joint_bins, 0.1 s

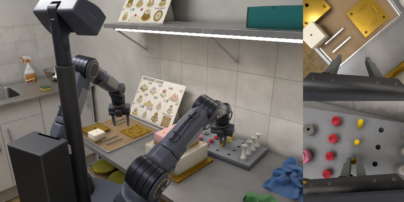R joints 7 61 4 49 -26 50 3, 725 -278 59, 34 0 -94, 0 -100 0, 12. L joints -37 39 -49 93 4 44 20, 545 241 141, 23 11 -97, 43 -90 0, 64. Torso joints 532. Base. Camera -573 -590 749, 82 47 -33, 48 -87 -3

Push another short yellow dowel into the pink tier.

127 126 128 127 128 131 128 1 128 128 128 128 128 128 128 149 128 128 128 128
